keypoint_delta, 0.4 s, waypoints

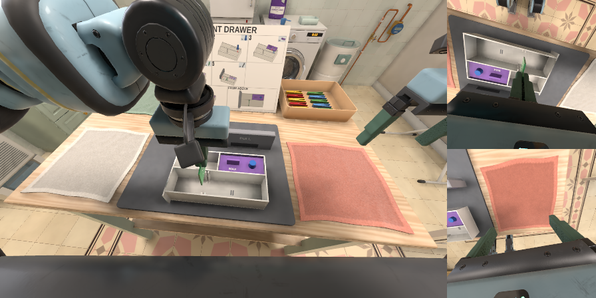R 334 213 196, -1 100 0, 100 1 0, 110. L -47 258 175, 0 100 0, -100 0 8, 2. Base. Head 0 52. Camera 406, 0 78 62, 100 0 0

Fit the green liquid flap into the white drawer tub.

R500500500 L500509493503501500494501500 B500500500
